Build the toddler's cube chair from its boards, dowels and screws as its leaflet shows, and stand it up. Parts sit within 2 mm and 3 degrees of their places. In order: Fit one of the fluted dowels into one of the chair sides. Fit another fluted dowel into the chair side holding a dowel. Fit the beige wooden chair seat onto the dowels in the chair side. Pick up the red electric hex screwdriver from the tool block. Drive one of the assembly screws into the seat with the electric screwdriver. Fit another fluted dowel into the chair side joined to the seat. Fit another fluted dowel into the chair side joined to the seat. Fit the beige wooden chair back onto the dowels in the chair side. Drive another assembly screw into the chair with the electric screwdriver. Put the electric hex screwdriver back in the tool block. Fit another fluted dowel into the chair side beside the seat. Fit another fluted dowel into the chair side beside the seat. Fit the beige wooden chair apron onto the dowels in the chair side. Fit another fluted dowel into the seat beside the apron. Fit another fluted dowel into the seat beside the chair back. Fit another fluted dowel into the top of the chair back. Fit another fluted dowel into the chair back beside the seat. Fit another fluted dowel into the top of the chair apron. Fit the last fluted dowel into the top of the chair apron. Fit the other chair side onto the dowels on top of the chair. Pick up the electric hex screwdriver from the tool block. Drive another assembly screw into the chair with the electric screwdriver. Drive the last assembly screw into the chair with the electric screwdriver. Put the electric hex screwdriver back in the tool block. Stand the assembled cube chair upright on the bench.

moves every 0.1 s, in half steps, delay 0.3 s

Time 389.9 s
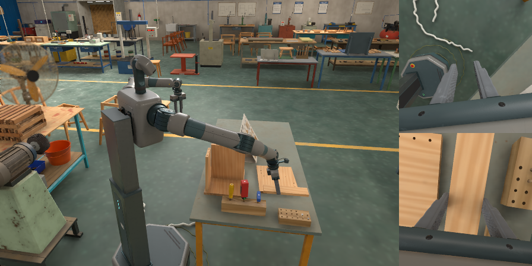C526 R625788612525597497485501401070e555676565 L454726792500600500581500559036e368656790

R498446499
R498422499e507456483
R497398501
R496384500
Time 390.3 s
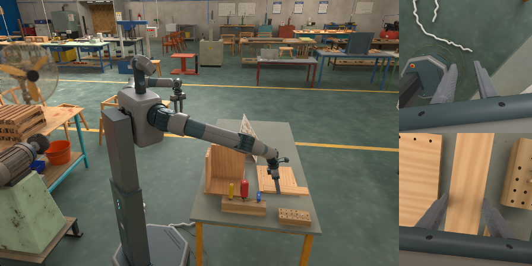C526 R625786612525597497485501401070e555675565 L454726792500600500581500559036e368656790

R496376500
R496376500
R497382501
R498396499
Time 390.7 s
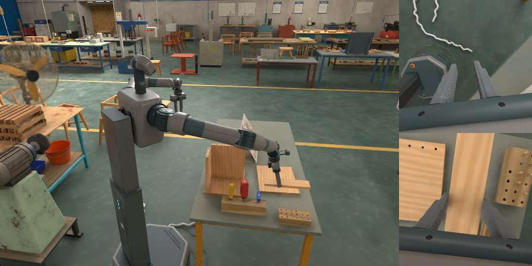C526 R625772612526597497485501401070e555666559 L454726792500600500581500559036e368656790

R498420499
R498444499
hold
hold
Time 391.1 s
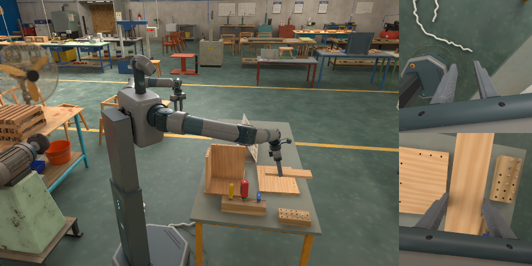C526 R625752612526597497485501401070e555657554 L454726792500600500581500559036e368656790

R498494499
hold
hold
B499498497
